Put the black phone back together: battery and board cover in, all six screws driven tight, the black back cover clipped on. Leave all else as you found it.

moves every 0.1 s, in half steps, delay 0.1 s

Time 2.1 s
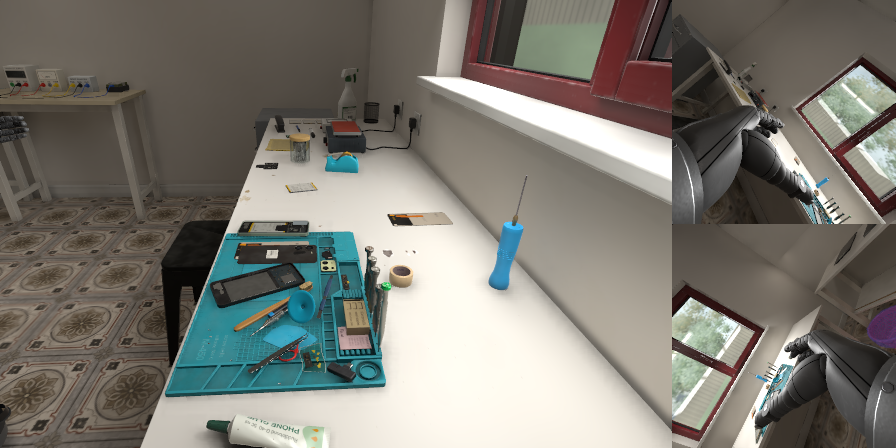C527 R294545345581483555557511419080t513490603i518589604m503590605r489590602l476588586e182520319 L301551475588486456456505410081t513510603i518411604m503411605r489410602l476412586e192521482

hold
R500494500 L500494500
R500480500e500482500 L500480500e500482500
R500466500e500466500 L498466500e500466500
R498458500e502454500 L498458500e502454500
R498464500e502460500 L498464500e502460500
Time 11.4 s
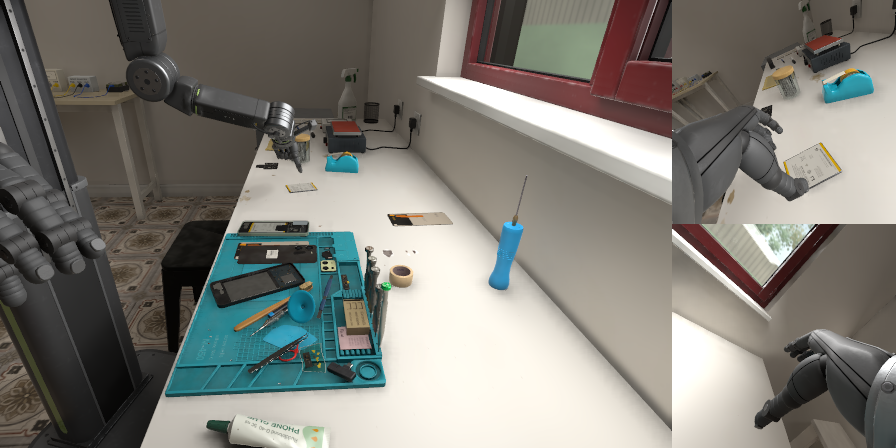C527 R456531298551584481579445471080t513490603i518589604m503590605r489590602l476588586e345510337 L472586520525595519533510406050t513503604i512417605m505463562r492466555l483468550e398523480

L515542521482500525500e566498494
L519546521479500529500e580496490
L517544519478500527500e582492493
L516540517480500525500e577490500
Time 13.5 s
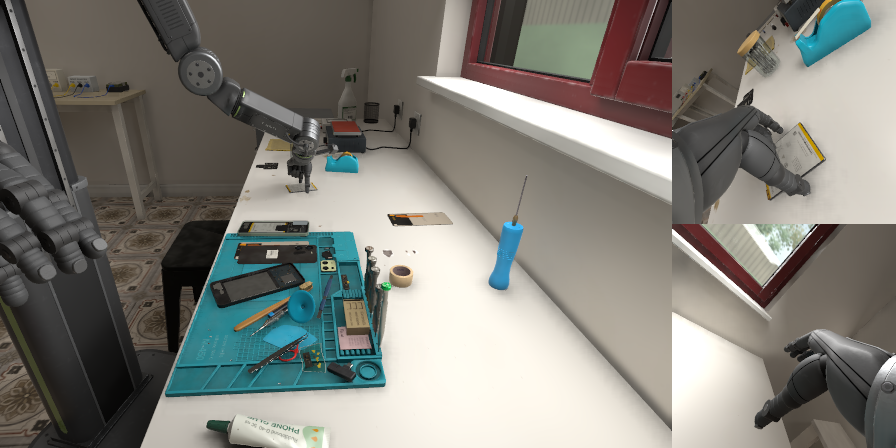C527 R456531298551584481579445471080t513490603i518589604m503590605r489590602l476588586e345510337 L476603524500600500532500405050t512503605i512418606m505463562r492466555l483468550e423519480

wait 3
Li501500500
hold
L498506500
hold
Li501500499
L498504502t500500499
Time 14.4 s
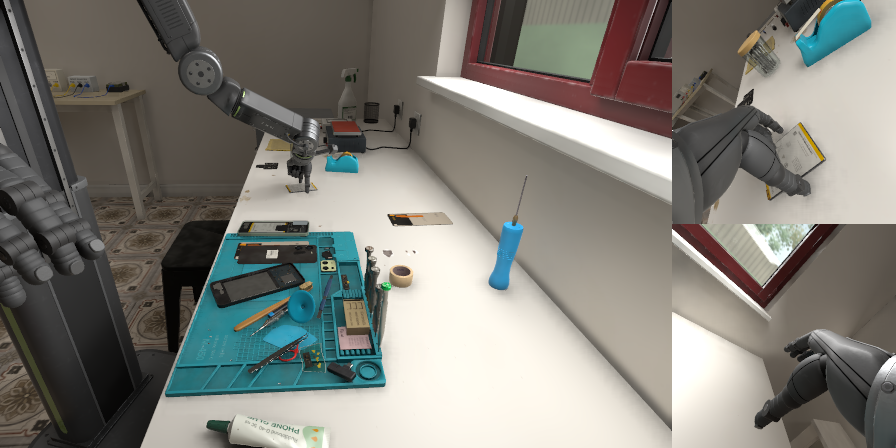C527 R456531298551584481578445471080t513490603i518589604m503590605r489590602l476588586e345510337 L476603524500600500532500405050t513503605i513418605m505463562r492466555l483468550e423519480

hold
hold
Li500500501
hold
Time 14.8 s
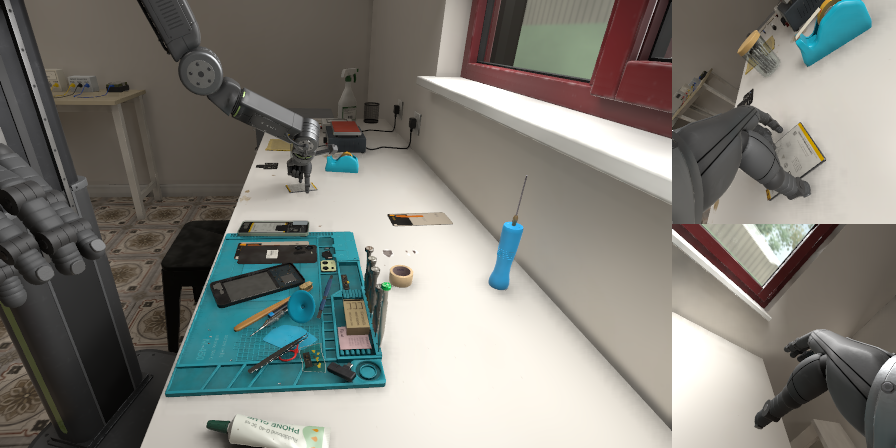C527 R456531298551584481579445471080t513490603i518589604m503590605r489590602l476588586e345510337 L476604524500600500532500405051t513504604i513418604m505463562r492466555l483468550e423519480

Lt500499501
hold
Lt500496498i500504496
Lt500494500i500505501
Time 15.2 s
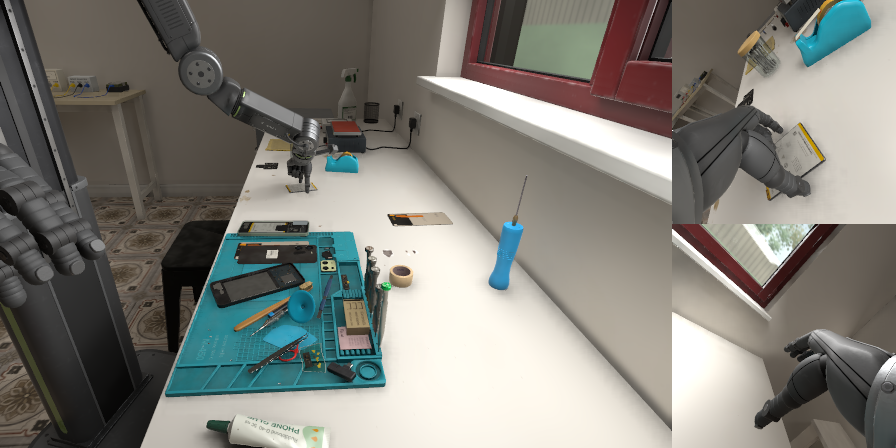C527 R456531298551584481579445471080t513490603i518589604m503590605r489590602l476588586e345510337 L476603524500600500532500405051t512504604i512418605m505463562r492466555l483468550e423519480

Lt501488501i501511502m500500498r500500498l500500498
Lt501483500i501515502m500500497
L498506500t501485499i501516500r500500497
L498510500m500500497l501500498
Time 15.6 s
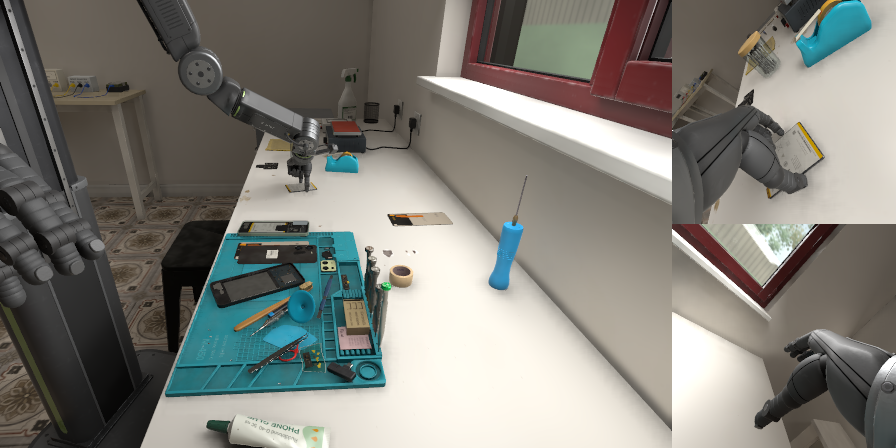C527 R456531298551584481578445471080t513490603i518589604m503590605r489590602l476588586e345510337 L476603524500600500532501405037t513494604i512424605m505463560r492466554l482468549e423519480

L498512500t500498499i501506500m500500497r500500498
Lt500500499i501504500r500500498l500500498
L496514499m500500498
L498514500r500499499l500499499
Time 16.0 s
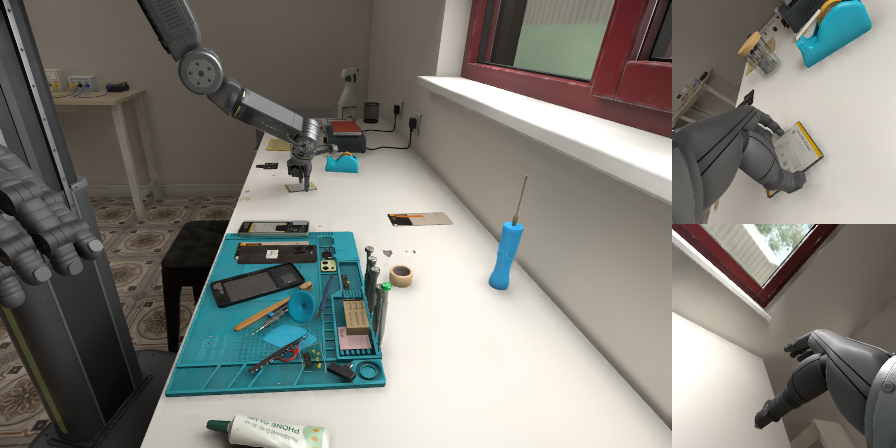C527 R456531298551584481578445471080t513490603i518589604m503590605r489590602l476588586e345510337 L476603524500600501532501405038t513494603i512423605m505463557r492466551l482468546e424519480

L498514500
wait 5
L498510500
L498506500
L498500500
L498494500
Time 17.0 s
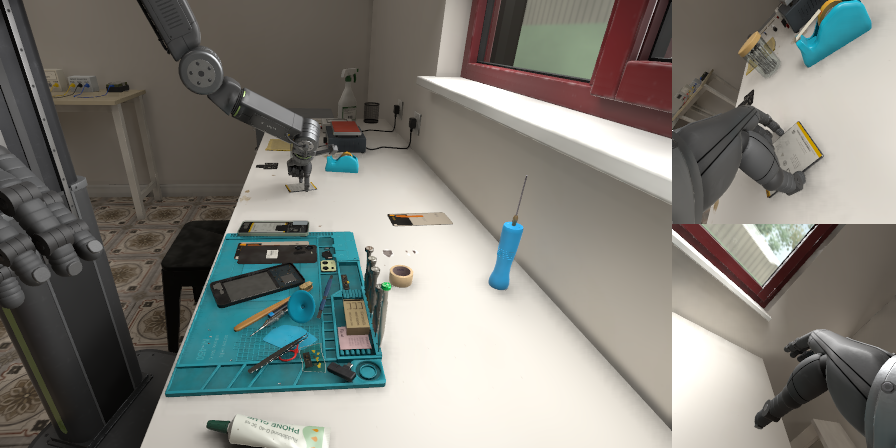C527 R456531298551584481578445471080t513490603i518589604m503590605r489590602l476588586e345510337 L476603524500600501532501405038t513494602i512423605m505463556r492465551l483467546e423519480

L498488500t500499501m500500501
L498482500
L496480499
L498478500t500498500i500502500
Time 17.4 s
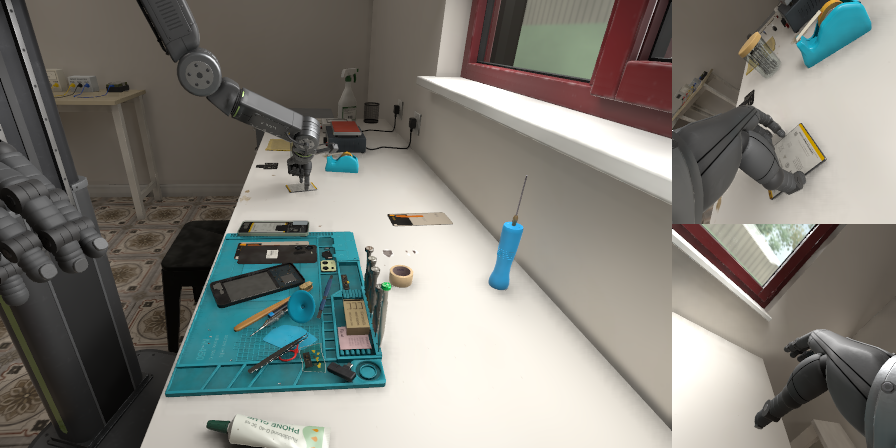C527 R456531298551584481579445471080t513490603i518589604m503590605r489590602l476588586e345510337 L476602524500600500532500405035t513493603i513428605m505463557r492465551l483467546e421520479

L498478502t500497500i500503500m500500499r499500499l500499499
L498482502t500506496i500497493m500500505r500501505l500501504
Lt500506495
Lt500505494i500496493m500500505l500501504
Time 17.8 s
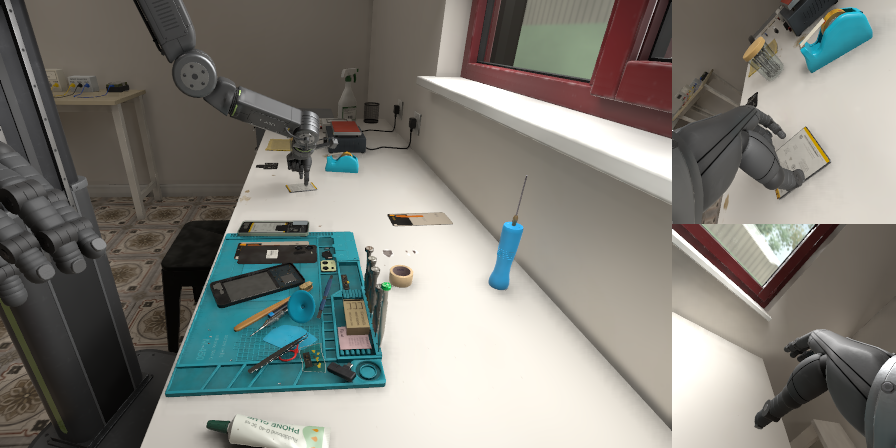C527 R456531298551584481579445471080t513490603i518589604m503590605r489590602l476588586e345510337 L476598524500600500532500405035t513494602i513429602m505464559r492466553l482467548e419521479

L500498500t500499494i500501494
L498500500t500496495i500502497
Lt500494499i500505499m500500499r500500499l500500499
Lt500499498i500499500m500500501r499500500l500499500
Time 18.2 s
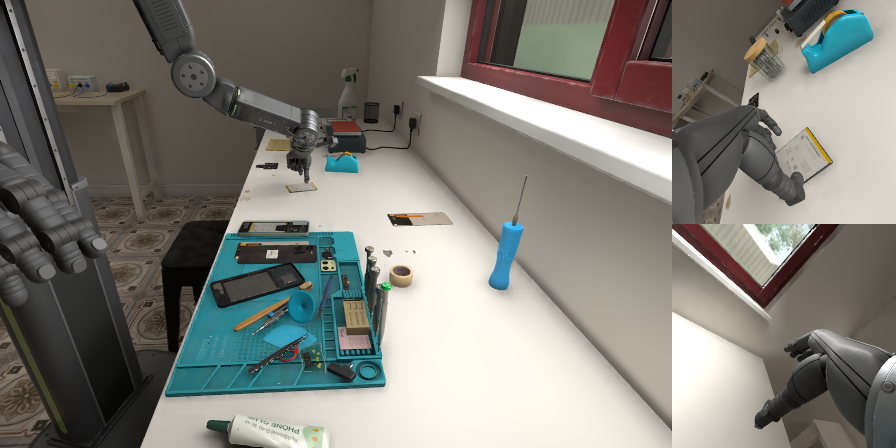C527 R456531298551584481579445471080t513490603i518589604m503590605r489590602l476588586e345510337 L476598524500600500532500405036t513494595i513428595m505463562r492466556l482467550e419521479

L498506500t500505505i500492507m500500501l500499500
L498514498t500507506m500500501l500500501
L498520498t500506506i500494505
L496524497
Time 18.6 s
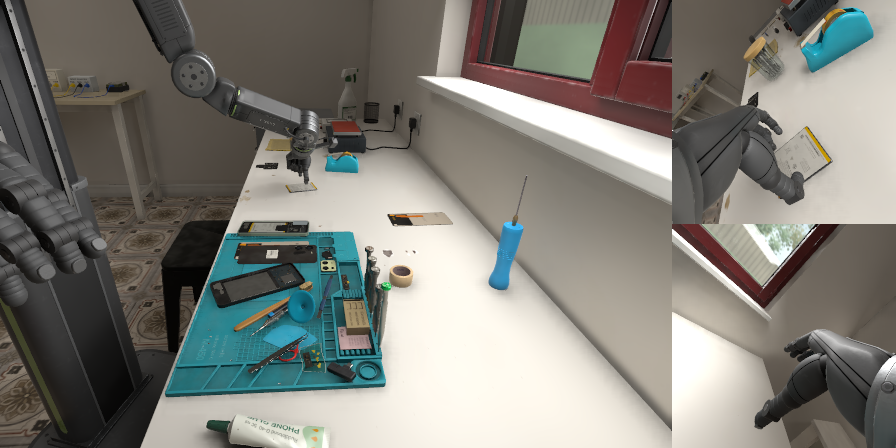C527 R456531298551584481579445471080t513490603i518589604m503590605r489590602l476588586e345510337 L476600524500600500532500405043t513498600i513421602m505463563r491466556l482467550e420520479

L496522499t500502501
L498518500
L498512500
hold
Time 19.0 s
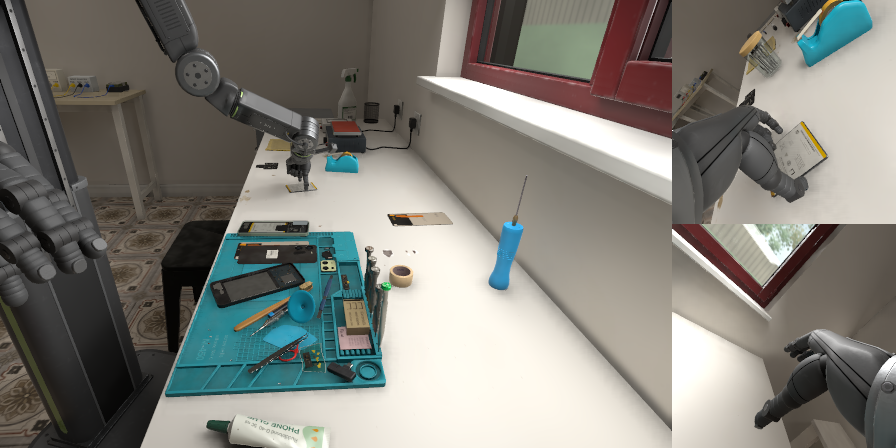C527 R456531298551584481579445471080t513490603i518589604m503590605r489590602l476588586e345510337 L476603524500600500532500405046t513500602i513421602m505463563r491466556l482467550e422520479

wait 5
L498500502
hold
hold
hold
hold
L498502500
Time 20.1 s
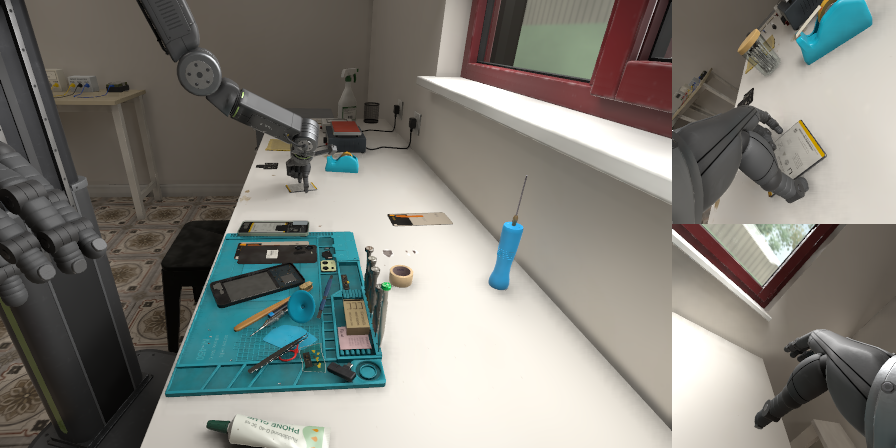C527 R456531298551584481579445471080t513490603i518589604m503590605r489590602l476588586e345510337 L476604524500600500532500405046t513501602i513421602m505463563r491466556l482467550e422520479

hold
L498504500t499500500
hold
L498506502t498499500
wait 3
Li500502499
Lt500495494i500506494
Lt500494494
Lt501494494i500504494
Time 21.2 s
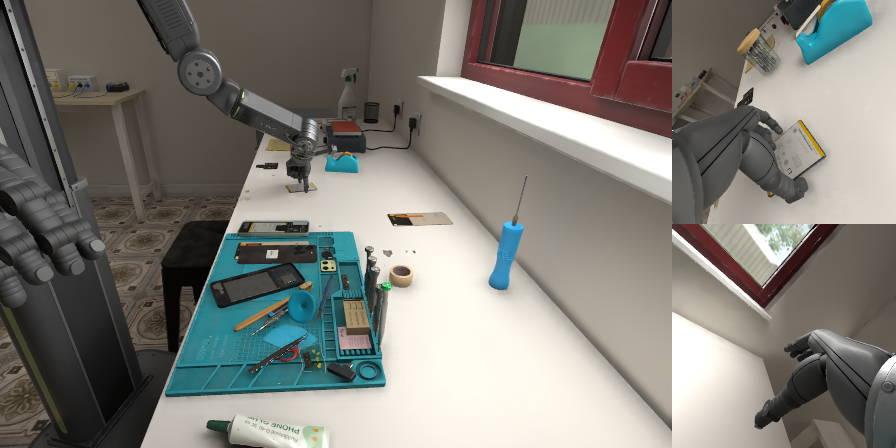C527 R456531298551584481579445471080t513490603i518589604m503590605r489590602l476588586e345510337 L476604524500600499532499405042t512498599i513425599m505463563r491466556l482467550e423520480

Lt501496496i500502498
Lt500496502i500504501m500500499r500500499l500500499
Lt500494500i500507499m500500497r500500497l501500498
Lt500493500i501507498
